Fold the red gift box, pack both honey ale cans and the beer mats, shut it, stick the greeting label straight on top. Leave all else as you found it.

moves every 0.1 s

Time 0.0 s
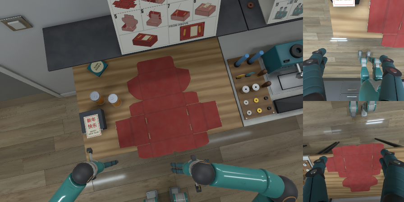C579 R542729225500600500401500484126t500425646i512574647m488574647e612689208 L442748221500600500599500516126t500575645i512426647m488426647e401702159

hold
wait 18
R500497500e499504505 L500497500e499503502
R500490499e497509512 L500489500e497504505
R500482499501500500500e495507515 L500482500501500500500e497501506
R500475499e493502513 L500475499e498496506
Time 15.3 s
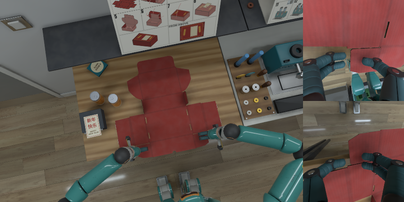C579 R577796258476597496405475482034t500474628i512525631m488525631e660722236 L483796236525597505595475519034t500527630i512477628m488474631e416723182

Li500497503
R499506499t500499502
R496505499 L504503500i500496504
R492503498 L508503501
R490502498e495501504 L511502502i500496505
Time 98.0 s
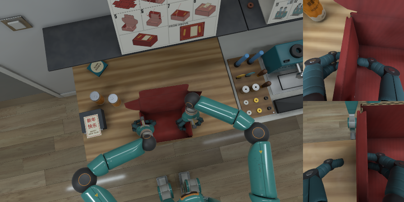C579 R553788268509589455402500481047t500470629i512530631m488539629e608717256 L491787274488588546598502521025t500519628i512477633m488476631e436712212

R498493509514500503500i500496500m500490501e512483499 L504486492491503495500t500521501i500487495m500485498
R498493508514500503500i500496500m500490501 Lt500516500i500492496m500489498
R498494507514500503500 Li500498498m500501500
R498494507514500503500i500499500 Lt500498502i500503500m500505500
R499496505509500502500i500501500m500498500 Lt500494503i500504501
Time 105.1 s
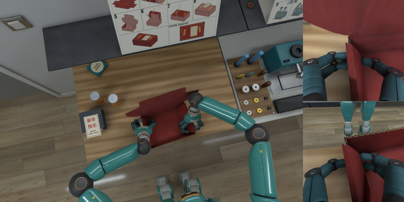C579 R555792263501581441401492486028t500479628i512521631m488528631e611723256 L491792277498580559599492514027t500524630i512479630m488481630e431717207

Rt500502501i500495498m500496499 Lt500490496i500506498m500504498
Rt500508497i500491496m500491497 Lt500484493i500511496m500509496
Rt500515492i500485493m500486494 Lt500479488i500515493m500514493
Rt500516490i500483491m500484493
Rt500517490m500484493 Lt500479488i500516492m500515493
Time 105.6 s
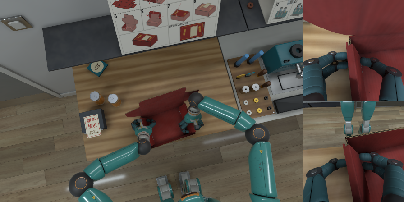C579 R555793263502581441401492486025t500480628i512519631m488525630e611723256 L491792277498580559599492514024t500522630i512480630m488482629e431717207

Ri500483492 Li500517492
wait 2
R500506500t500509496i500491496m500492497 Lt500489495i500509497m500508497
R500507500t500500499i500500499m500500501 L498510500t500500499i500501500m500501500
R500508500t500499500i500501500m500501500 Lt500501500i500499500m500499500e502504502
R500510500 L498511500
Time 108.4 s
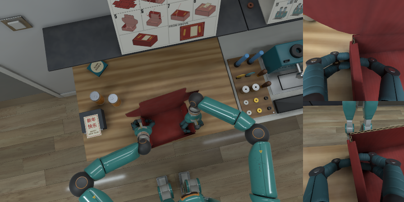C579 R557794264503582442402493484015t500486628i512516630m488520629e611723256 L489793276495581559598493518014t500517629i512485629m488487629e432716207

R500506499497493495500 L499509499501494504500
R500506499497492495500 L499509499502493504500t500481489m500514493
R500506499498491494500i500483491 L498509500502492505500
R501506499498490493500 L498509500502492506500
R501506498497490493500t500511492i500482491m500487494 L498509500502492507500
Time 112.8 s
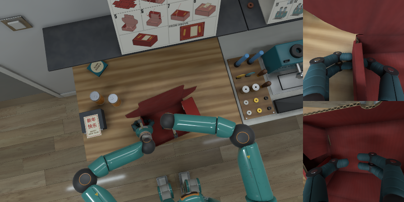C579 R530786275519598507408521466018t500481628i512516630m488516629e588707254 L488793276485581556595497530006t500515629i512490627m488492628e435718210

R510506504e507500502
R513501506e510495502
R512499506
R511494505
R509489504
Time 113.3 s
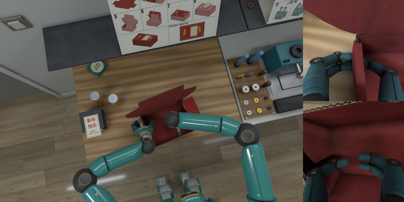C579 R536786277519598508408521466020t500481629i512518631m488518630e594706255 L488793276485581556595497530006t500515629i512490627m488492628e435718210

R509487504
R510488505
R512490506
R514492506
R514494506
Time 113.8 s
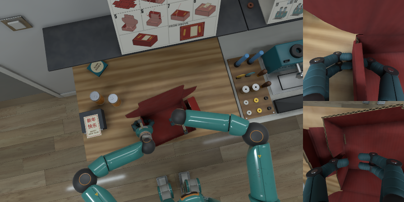C579 R543780280519598508408520465020t500481629i512518631m488518630e600702255 L488793276485581556595497530006t500514629i512490627m488492628e435718210

R515496507
R515497507
R515497507
R515496507
R515497506e511494499
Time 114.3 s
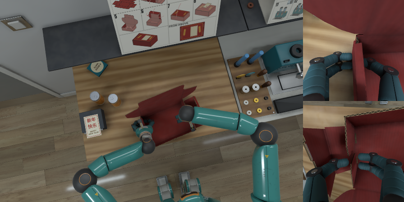C579 R551777283519598508408521466020t500481629i512518631m488518630e607700255 L488793276485581556595497530006t500514629i512490627m488492628e435718210

R514498506
R513499506
R512500506
R511501505t500500501
R507501503
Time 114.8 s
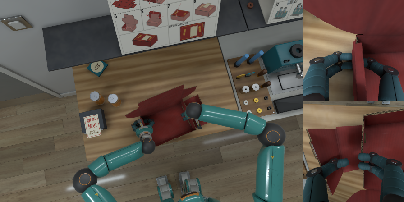C579 R558777286519598508408521465020t500481629i512518631m488518630e613699255 L488793276485581556595497530006t500514629i512490627m488492628e435718210

hold
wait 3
R500500502
R499500503
hold
hold
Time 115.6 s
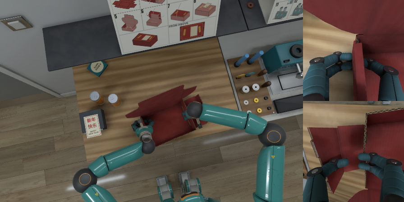C579 R558776286519598508408521466020t500481630i512518631m488518630e613699255 L488793276485581556595497530006t500514629i512490627m488492628e435718210

hold
R500502502500499500500 Lt500491495i500505498m500505497
R499503504 Lt500501500i500501500m500501500
R499504504500499500500 Li500499500m500499500
R498504504500498500500t500500499
R499505503
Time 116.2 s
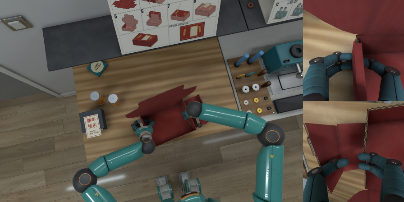C579 R558778287519598508409521464020t500481630i512518631m488518630e612700255 L488793276485581556596497529010t500518629i512490628m488491629e435718210

R500505502
R500506501 Lt500497499
R500508501m500501501
R500509501m500502502 Lt500496499
R501510502m500503503
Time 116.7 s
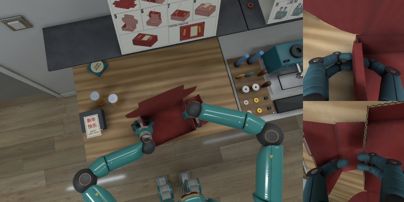C579 R557779287518598509409520463017t500481629i512516629m488515628e612701255 L488793276485581557595497530011t500518629i512489628m488491629e435718210

R501510502i500503502m500505504 Lt500495498
Ri500504503m500506505 Lt500495498
Rt500500501i500505504m500507506 Lt500495498i500501500
Ri500506504m500508506 Lt500495498
Rm500509507
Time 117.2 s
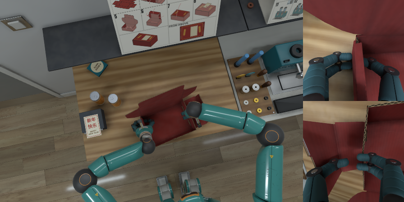C579 R557779287518598509409520463016t500481630i512515629m488514628e613701255 L488793275485581556595497530009t500516629i512490628m488491629e435718210

Ri500507505m500510508
R501509504i500507505m500511508 Lt500495497
R500510506i500507505m500512508 Li500501500
R499511507i500507504m500512507
R499511506i500507504
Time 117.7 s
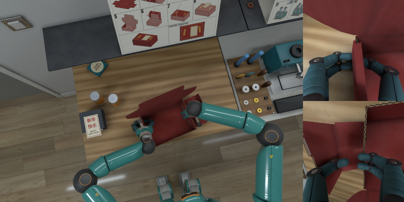C579 R557779288517598509409519463019t500481630i512517630m488517631e612701255 L488793275485581556595497530008t500515629i512490628m488491628e435718210

R500511505m500511506
Rm500510505
Li500502499
hold
hold
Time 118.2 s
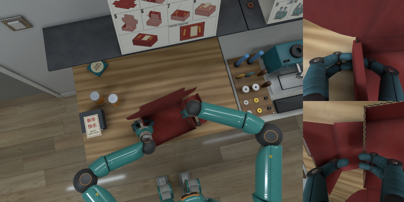C579 R556778289517598508409519462021t500481630i512519631m488519631e612701255 L488793275484581557595497530008t500515629i512490628m488491628e435718211

Rm500508505
Ri500505504
R503512502
R504512500m500507504
R505512498m500506504
R506512497 Lt500497498
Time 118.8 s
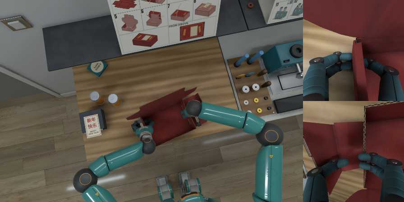C579 R557778289517598509409519463021t500481630i512518631m488520632e612701255 L488793275484581557595497530007t500515628i512490627m488491628e435718211

R506512495 Li500502499
R506512494t500499499m500504503
R506511493m500502502
R506511493m500501500
R505511495i500509507m500499500
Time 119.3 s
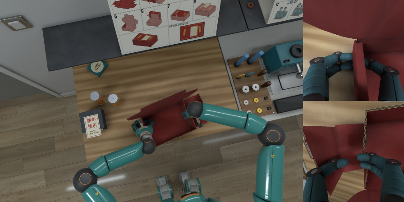C579 R558779287517598509409519464021t500481629i512515629m488523634e614701255 L488793276484581557595497530007t500515628i512491627m488491628e435718211

R504511496i500510507m500498499
Ri500511507m500497498
Rt500500501i500513508m500497498
Rm500497498
Ri500514508
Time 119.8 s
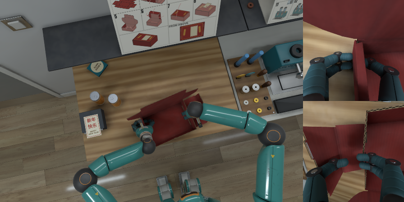C579 R558779287518598508409519464020t500480630i512515629m488520632e614701255 L488793276484581557595497530007t500515628i512491627m488491628e435718211

Ri500515508 Li500501500
Ri500515509m500499499
Ri500515509 Lt500498499
Ri500515509
hold
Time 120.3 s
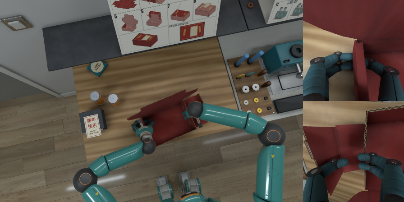C579 R558778287517598508409519464020t500480630i512517630m488518631e614701255 L488793276484581557595498530007t500515628i512491627m488491628e435718211

Ri500515509 L499507501
R503512498i500516508 L499505501i500500499
R502512500 L499504501i500499500
R501512501 L499502501
R501511501t500501499 L500501501
R501510501 L500501501
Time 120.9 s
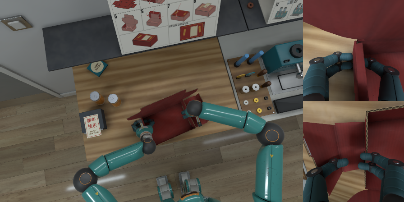C579 R558779288518598508409519464022t500480630i512522632m488517630e613702255 L488793276484581557595498530008t500516629i512490627m488491628e435718211

R501510502i500508505
R501510503i500506504m500502502e495501500
R501510503i500503503
Rt500499501i500501502m500505504
Rt500505498i500505500m500499501 Lt500497498
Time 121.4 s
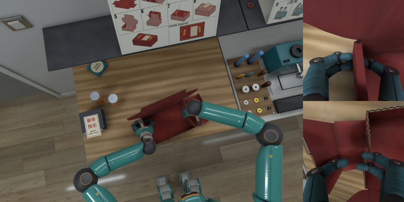C579 R557779289518598508409519463022t500481629i512526635m488514628e612701255 L488792275483580558595498530008t500516629i512490627m488491628e435718211

Rt500512493i500496497m500494498
Rt500518489i500490494m500490495
R501508501t500513492i500488490m500493497
Rt500503499i500494494m500499501
Rt500495505i500501499m500505505
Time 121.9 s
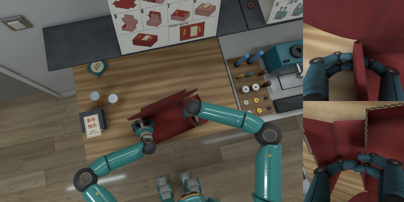C579 R557781290518598508409520463000t500496621i512516626m488505623e611702255 L488792276483580557595498530008t500516628i512490627m488491628e435718211

Rt500491506i500506503m500507506
Rt500491505i500507503m500508506
Rt500493503i500506502m500509506
Rt500495502i500505501m500509506
Rt500496501m500509506
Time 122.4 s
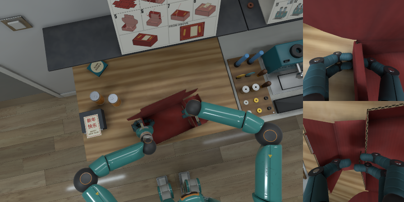C579 R558780290518598509409520463012t500486628i512522629m488508624e612701255 L488792276483580558595498530008t500516628i512490627m488491628e435718211

Rt500497501i500503501m500509506 Lt500497499
Ri500503502
hold
Rt500499501
hold
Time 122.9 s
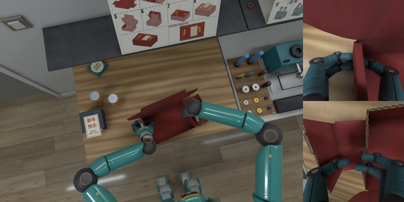C579 R558780290518598509409520463017t500483629i512524629m488510625e612701255 L488792276483580558595498530008t500515629i512490627m488491628e435718211

Ri500501501m500506505 L500502501500498501500
Rt500501500 L500501501499495502500
Rt500502499 L501500501498492502500
Ri500500501 L502499501497491503500t500497498
L503499502497492503500
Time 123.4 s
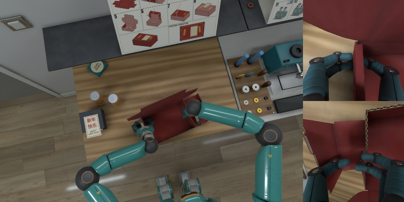C579 R557780290518598509409520463016t500484628i512524629m488510625e612701255 L488792275478582553593500538008t500516629i512490627m488491628e437718213

hold
L502500502500497502500
Rt500499500i500502501
hold
Lt500499500i500501503m500503502
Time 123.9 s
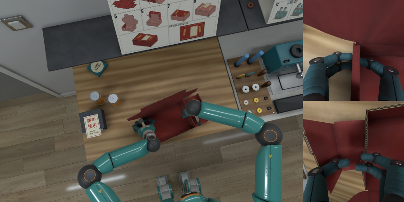C579 R557780290518598509409520463016t500484628i512523629m488510625e612701255 L489791275475582552591502541007t500515628i512490627m488490629e439718214

Lt500500501m500498502
Li500502503
Li500504501
Lt500494497i500503498m500504498
Lt500487493i500508495m500511495
Lt500482488i500513491m500516491
Lt500482488i500513491
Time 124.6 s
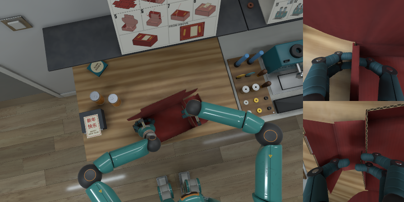C579 R557780290518598509409520463016t500483628i512523629m488510625e612701255 L489791275475582551591502541004t500512629i512492630m488492630e439718214

L501502501500499501500t500482488i500514491m500515492
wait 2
L500502501500498504500t500484489m500514492
L500503501500496506500t500492496i500506497m500507497
L500504501t500501500i500499500m500499500
L500506501t500502500i500498500m500498500
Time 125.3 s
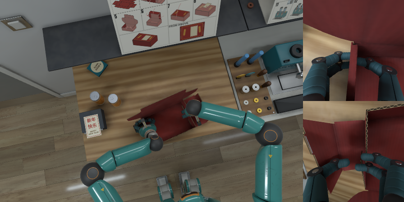C579 R558780290518598509409520463016t500483628i512523629m488510625e612701255 L489791275470581550590506544004t500513629i512491631m488491631e442718216

L500508501t500502500
L500510501e505503504
L500511501
L499512501
L499513501
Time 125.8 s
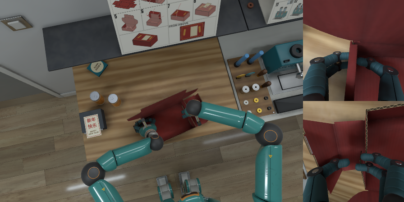C579 R558780290518598509409520463017t500483628i512523629m488511626e612702255 L489792275470582549589506544009t500515629i512489631m488489631e442718217

L499515501m500501499
Li500501499
Lt500499500
hold
Lm500502499
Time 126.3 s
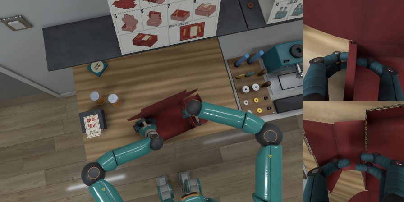C579 R558780290518598509409520463017t500483628i512523629m488511626e612702255 L489793275471583548589506544008t500514629i512488630m488488630e442718217

hold
Li500502499
hold
Lt500496501i500501500m500501500
Lt500495500i500500501m500500501
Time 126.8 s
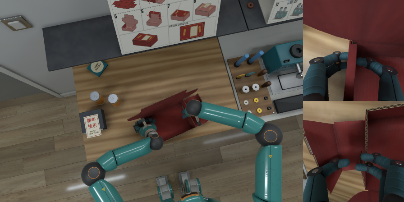C579 R558780290518598509409520463017t500483628i512523629m488511626e612702255 L489793275471583548589506544008t500513629i512488630m488488630e442718217

hold
Lt500498498i500503499m500503499
Lt500491493i500509495m500509495
Lt500485488i500515491m500515491
Lt500484487i500516490m500516490
Lt500483487
L497512501503500503500i500516491m500516491
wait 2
Lt500491495i500508496m500508496
Lt500500499i500501500m500501500
Lt500502500i500499500m500499500
Li500498500m500498500
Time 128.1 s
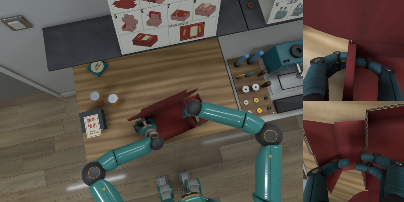C579 R558780290518598509409520463017t500483628i512523629m488511626e612702255 L489793275470582548589506544006t500511629i512488631m488488631e443718217

hold
hold
Li500500499
Lm500501499
Li500501499
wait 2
L497508501t500508500i500493499m500492499
L497504500i500491500m500491500
